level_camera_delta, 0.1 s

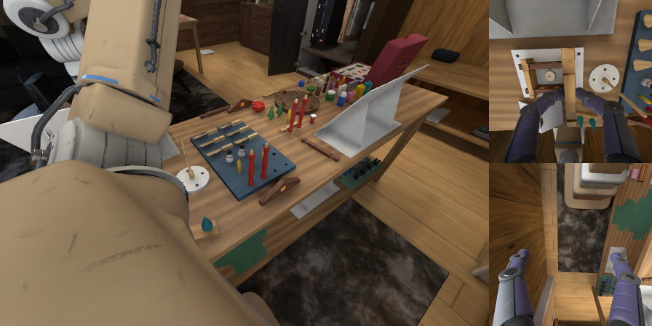R 382 232 -33, 0 100 0, -57 0 82, 126, tips 0 -74 146, 0 74 147. L -326 330 415, 1 100 0, 83 0 56, 12, tips 0 14 145, 0 -15 146. Base. Head 55 45. Camera 537, 0 71 70, 100 0 0

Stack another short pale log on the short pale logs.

R500500500500500500500 L500559482500500500488t500485493i500523489 B500500500
